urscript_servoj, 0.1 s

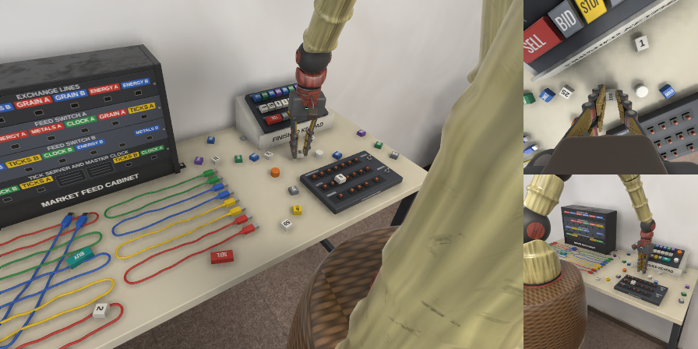R joints 7 31 35 82 1 32 4, 624 -71 33, 0 1 -100, -21 -98 -1, 21. Torso joints 303. Base. Camera -57 274 570, 72 -24 -65, -29 -96 3
servoj([0.1230, 0.5348, 0.6077, 1.4333, 0.0123, 0.5609, 0.0746])
rq_move(214)
set_torso([0.303])
set_base([0.000, 0.000, 0.0000])

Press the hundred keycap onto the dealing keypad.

servoj([0.1270, 0.4465, 0.6161, 1.5073, 0.0118, 0.5669, 0.2020])
rq_move(225)
set_base([0.000, 0.000, -0.0001])
